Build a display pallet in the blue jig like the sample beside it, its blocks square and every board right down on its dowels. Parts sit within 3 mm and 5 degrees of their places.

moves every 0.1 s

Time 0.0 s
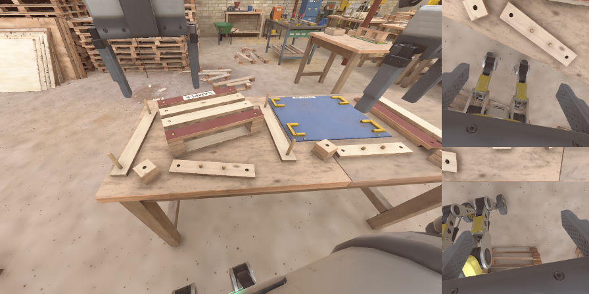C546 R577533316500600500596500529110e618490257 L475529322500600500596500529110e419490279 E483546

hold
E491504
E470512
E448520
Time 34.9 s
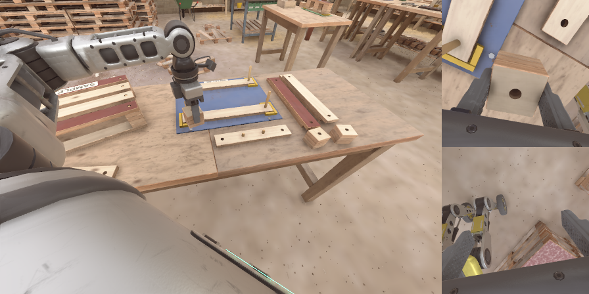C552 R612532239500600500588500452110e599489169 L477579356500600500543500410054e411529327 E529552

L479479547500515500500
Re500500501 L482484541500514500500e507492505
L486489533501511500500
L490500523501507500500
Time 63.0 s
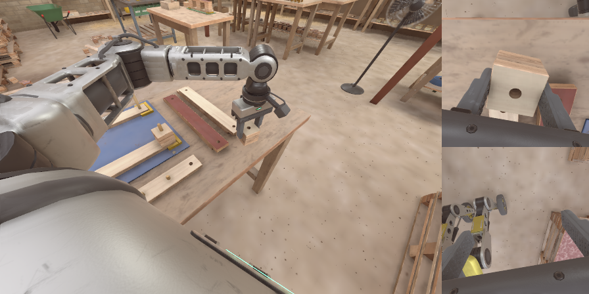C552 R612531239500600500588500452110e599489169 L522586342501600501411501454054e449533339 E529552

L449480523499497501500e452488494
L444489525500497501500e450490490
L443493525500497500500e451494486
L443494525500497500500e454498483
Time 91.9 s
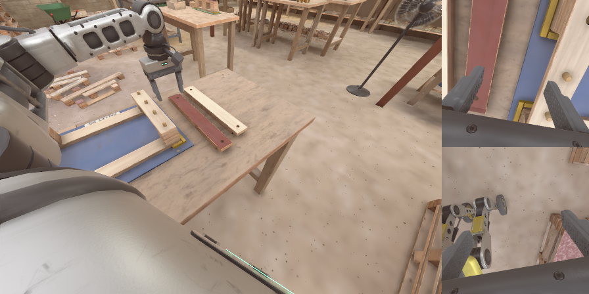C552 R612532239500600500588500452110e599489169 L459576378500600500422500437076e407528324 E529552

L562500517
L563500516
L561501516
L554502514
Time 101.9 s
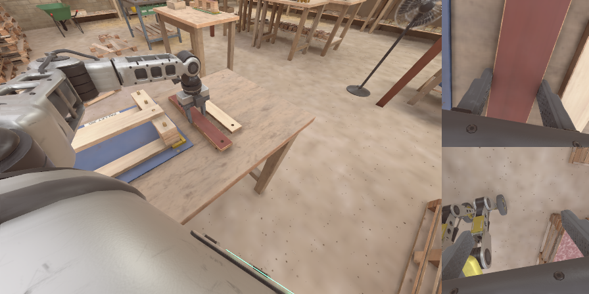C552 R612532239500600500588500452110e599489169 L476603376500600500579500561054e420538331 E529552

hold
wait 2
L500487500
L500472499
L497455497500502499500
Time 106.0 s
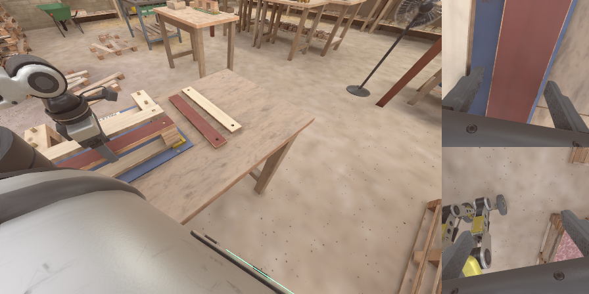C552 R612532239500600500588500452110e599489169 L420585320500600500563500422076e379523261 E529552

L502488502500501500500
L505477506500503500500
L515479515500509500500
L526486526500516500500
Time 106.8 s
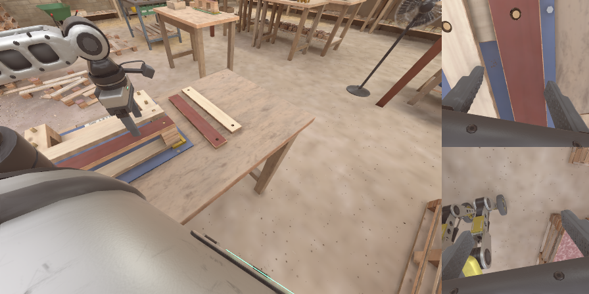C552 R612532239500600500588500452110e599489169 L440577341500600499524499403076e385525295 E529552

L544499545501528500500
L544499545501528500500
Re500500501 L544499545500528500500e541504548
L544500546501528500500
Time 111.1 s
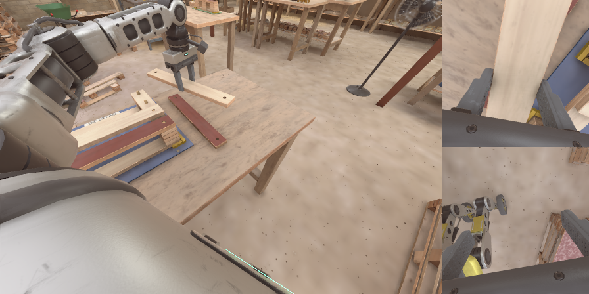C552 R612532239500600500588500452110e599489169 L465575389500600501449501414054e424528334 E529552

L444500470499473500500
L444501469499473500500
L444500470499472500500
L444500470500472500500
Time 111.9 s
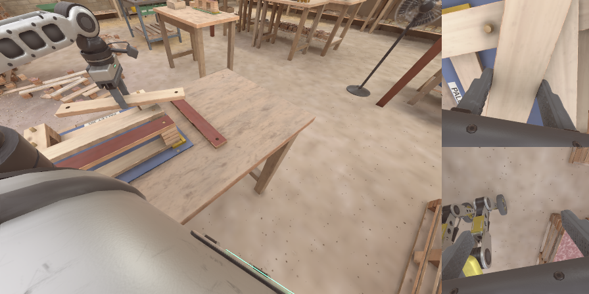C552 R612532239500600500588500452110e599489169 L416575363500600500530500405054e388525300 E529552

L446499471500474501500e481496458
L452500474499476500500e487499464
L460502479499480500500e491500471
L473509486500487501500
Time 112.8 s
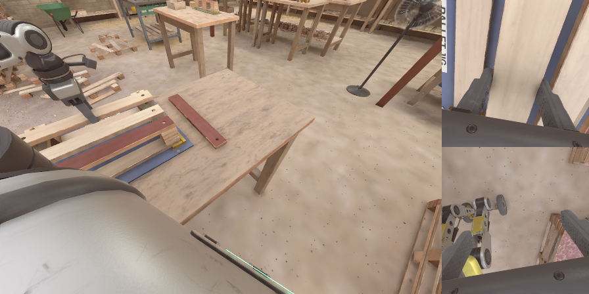C552 R612532239500600500588500452110e599489169 L395580352500600500563500422054e381524281 E529552

L500500500
L500504500
L500509501
L500512501
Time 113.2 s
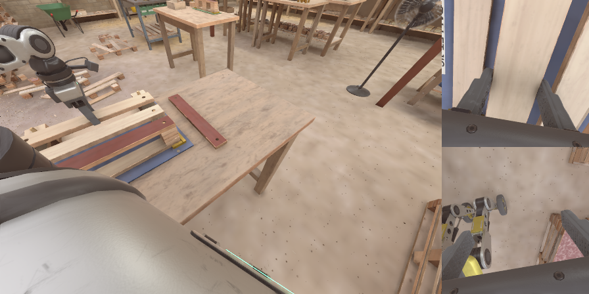C552 R612532239500600500588500452110e599489169 L395583352500600500563500422054e381524281 E529552

L500512500
L501507500
hold
hold
hold
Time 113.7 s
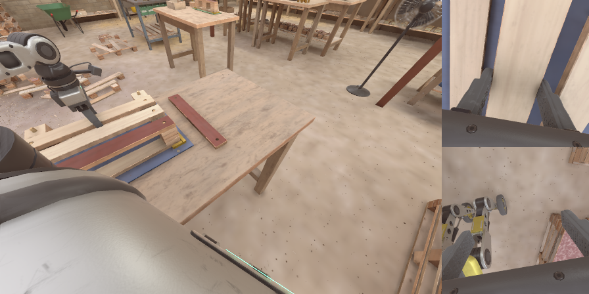C552 R612532239500600500588500452110e599489169 L395585352500600500563500422054e381524281 E529552

L500501500500500500522
hold
hold
hold
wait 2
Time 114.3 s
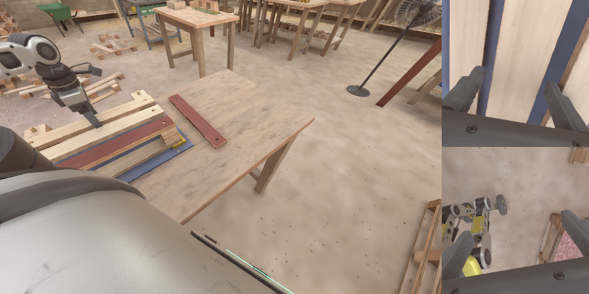C552 R612532239500600500588500452110e599489169 L395585352500600500563500422076e381524281 E529552

L502489501500499500500
L506478503500496500500
L517478508500489500500
L529485515500482500500
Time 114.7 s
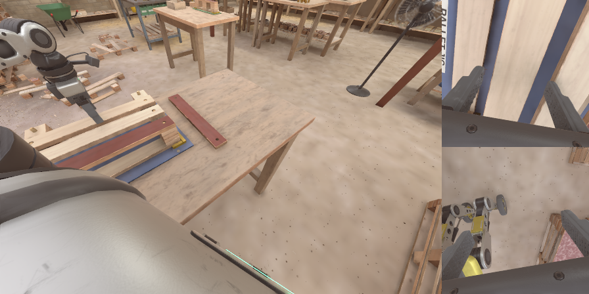C552 R612532239500600500588500452110e599489169 L398578354500600500569500427076e381524284 E529552

L540492521500475500500
L547497524500471500500
L551500526500469500500
L551500526500467500500
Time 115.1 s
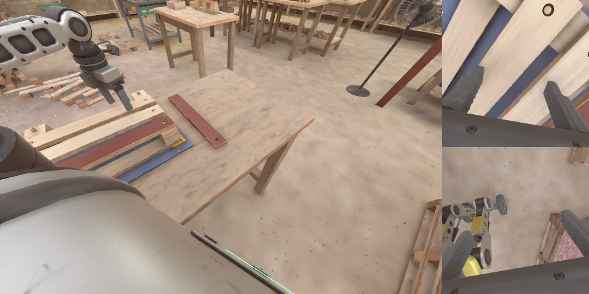C552 R612532239500600500588500452110e599489169 L418576364500600500592500461076e387526299 E529552

L551500526500467500500
L552499527500468500500
L552499527500468500500
L551499526501467500500e534501536
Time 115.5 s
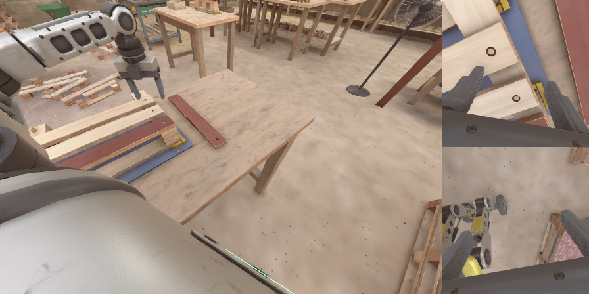C552 R612532239500600500588500452110e599489169 L441576375499600499600501509076e400528317 E529552

L550499525501468500500e537500533
L548501524501469500500e539500530
L541511521500474500500
L532519517501480499500
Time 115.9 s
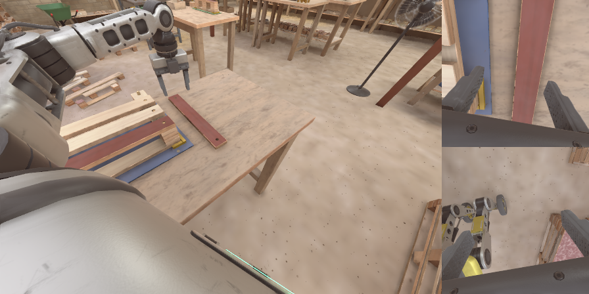C552 R612532239500600500588500452110e599489169 L461578386499600499586501552076e416529330 E529552

L518524510501488499500
L507523504500495500500
L501514501
L500505500
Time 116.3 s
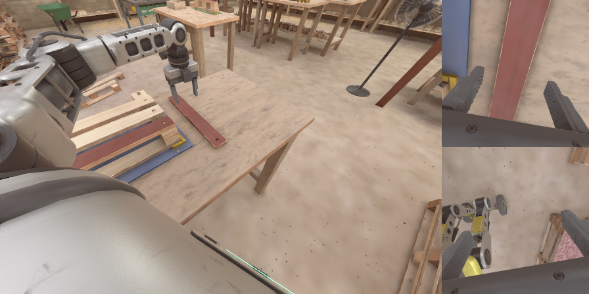C552 R612532239500600500588500452110e599489169 L466587388500600499579501561076e422532332 E529552

hold
hold
L505511493
L510523486
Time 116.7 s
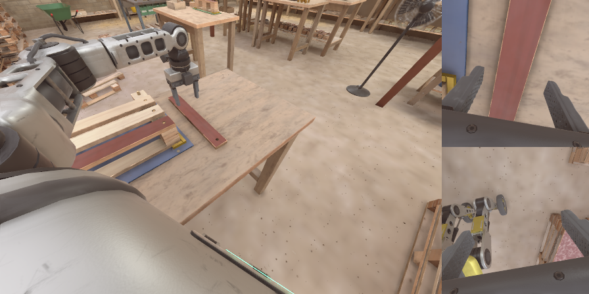C552 R612532239500600500588500452110e599489169 L468590386500600500579500561076e421533332 E529552

L511532484
L510535486
L507533491
L503526497e502506500
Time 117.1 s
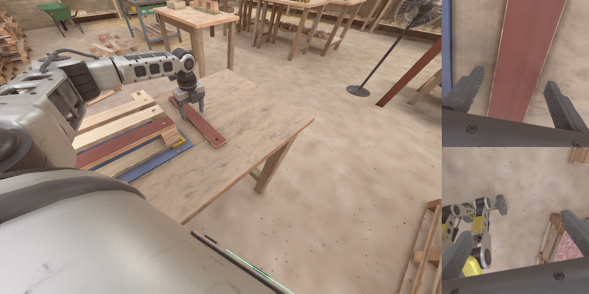C552 R612532239500600500588500452110e599489169 L471604381499600500579501561076e421538331 E529552

L501515500
hold
hold
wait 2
L499500500500500500468
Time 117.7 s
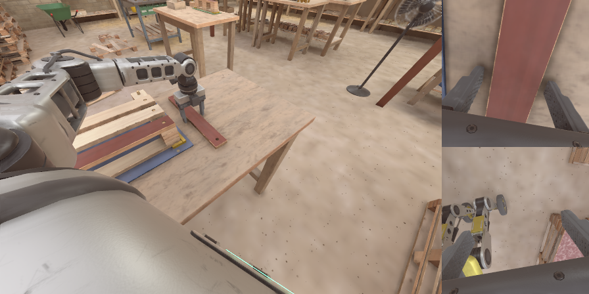C552 R612532239500600500588500452110e599489169 L472606382500600500579500561076e422538332 E529552

hold
hold
hold
hold
hold
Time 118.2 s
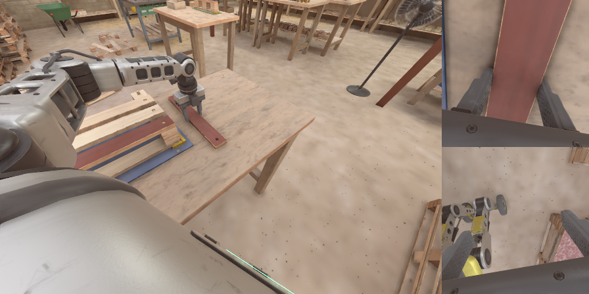C552 R612532239500600500588500452110e599489169 L471606382500600500579500561054e421538331 E529552

L500487500
L500472500
L500455500
L496445499500502500500
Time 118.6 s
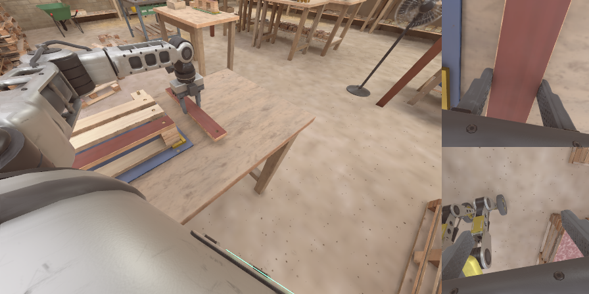C552 R612532239500600500588500452110e599489169 L471592381500600500580500561054e420535331 E529552

L482445497500509500500
L466453495500517500500
L451471493500523500500
L442487491500528500500
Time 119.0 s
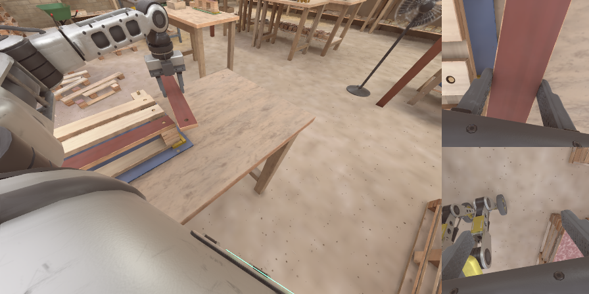C552 R612532239500600500588500452110e599489169 L454575379500600500594500535054e410529326 E529552

L438496490500530500500
L438499490500531500500
L438500490499531500500
L438500490500531501500
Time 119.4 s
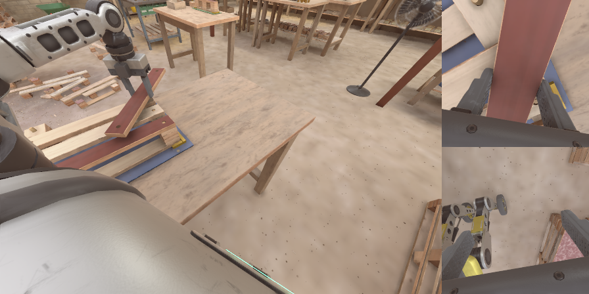C552 R612532239500600500588500452110e599489169 L427575375501600500599499489054e396527312 E529552

L438499491500531501500
L438499491500531500500
L438500490500531500500
L439500490500530501500
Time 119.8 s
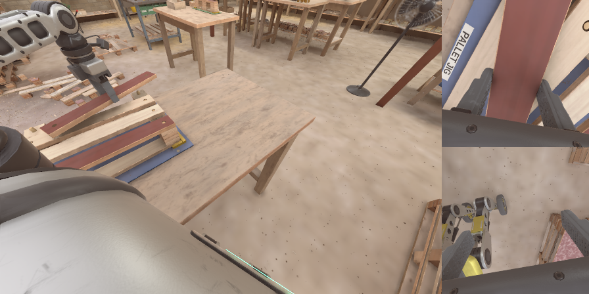C552 R612532239500600500588500452110e599489169 L400575370501600500583499445054e388525300 E529552

L445500491500527501500
L455501493500523501500
L470508496500515501500e497502495
L484514498500508500500e498503497
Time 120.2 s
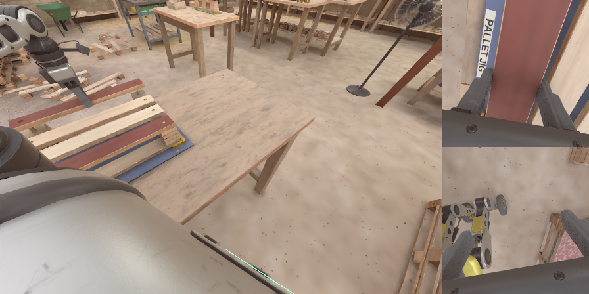C552 R612531239500600500588500452110e599489169 L382577368500600500564500423054e386525296 E529552

L494510499e499502498
hold
hold
hold
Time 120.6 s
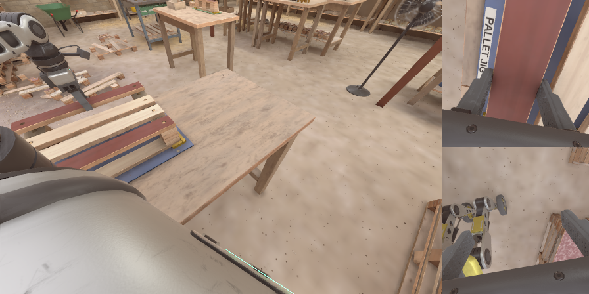C552 R612532239500600500588500452110e599489169 L382579368500600500563500422054e385525295 E529552

L500504500
L500509501
L501512501
L501513500
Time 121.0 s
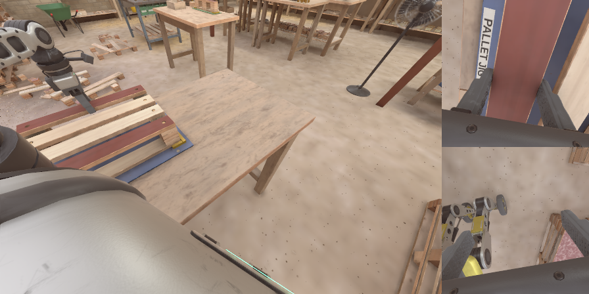C552 R612532239500600500588500452110e599489169 L382584368500600500563500422054e386525296 E529552

hold
L500502500
hold
hold
L499501500500500500522
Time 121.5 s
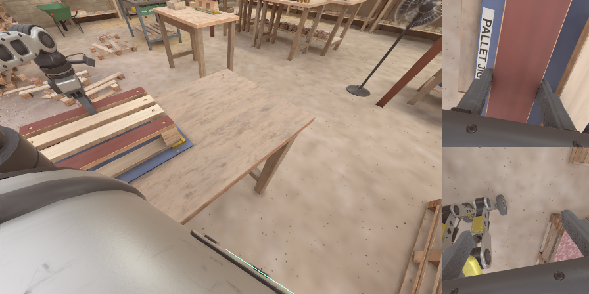C552 R612532239500600500588500452110e599489169 L382585368500600500563500422054e386526296 E529552

hold
L500501500
hold
hold
hold
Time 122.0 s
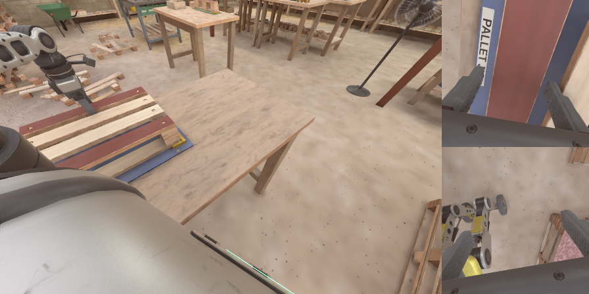C552 R612532239500600500588500452110e599489169 L382585368500600500563500422076e386526296 E529552

L500488500
L500475499500500500503
L504466494
L509463488500500500512
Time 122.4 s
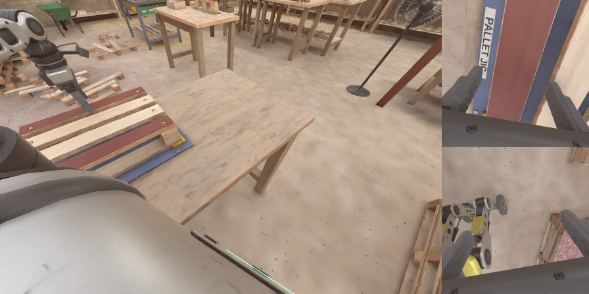C552 R612532239500600500588500452110e599489169 L382576367500600500563500422079e385525295 E529552

L516468477
L523476467500500500513
L527480461e490503469
L529482460499500500506e493503472
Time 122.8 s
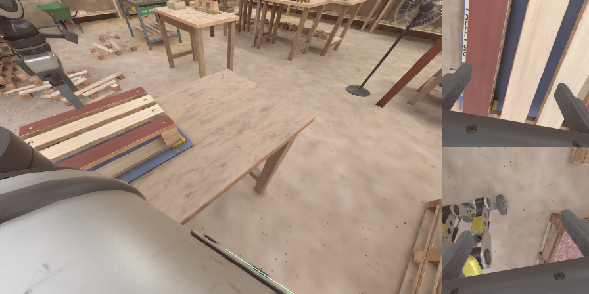C552 R612532239500600500588500452110e599489169 L391564354500600501563501422104e381525284 E529552

L523486467e495498476
L516491477e497494482
L509496488e499495492
Le500497498
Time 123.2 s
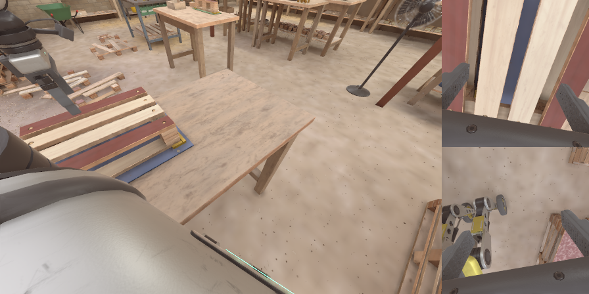C552 R612532239500600500588500452110e599489169 L399560343499600500563501422110e380523276 E529552

hold
hold
hold
hold
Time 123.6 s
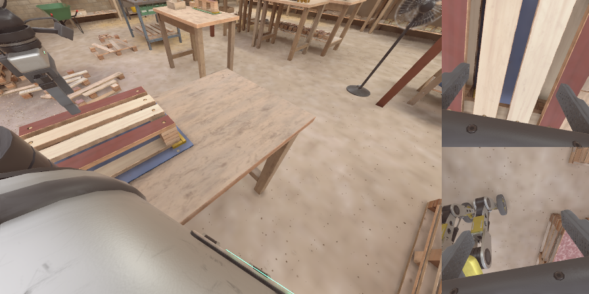C552 R612532239500600500588500452110e599489169 L399559343500600500563500422110e380523276 E529552

hold
hold
hold
hold
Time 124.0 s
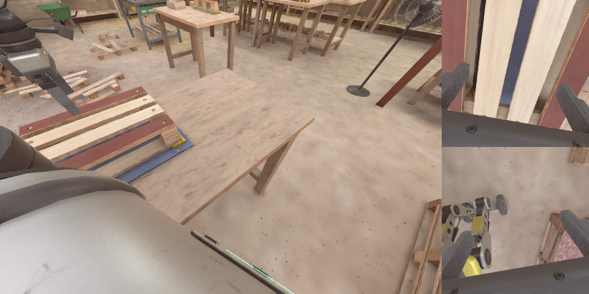C552 R612532239500600500588500452110e599489169 L399559343500600500563500422110e380523276 E529552

hold
hold
hold
hold
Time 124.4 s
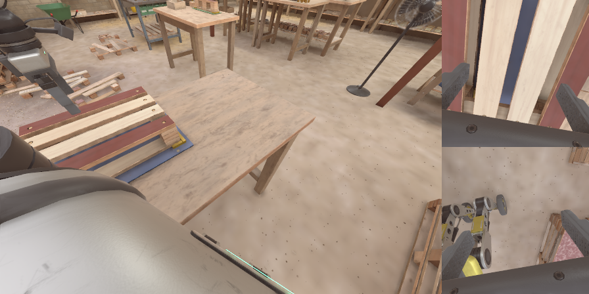C552 R612532239500600500588500452110e599489169 L399559343500600500563500422110e380523276 E529552

done
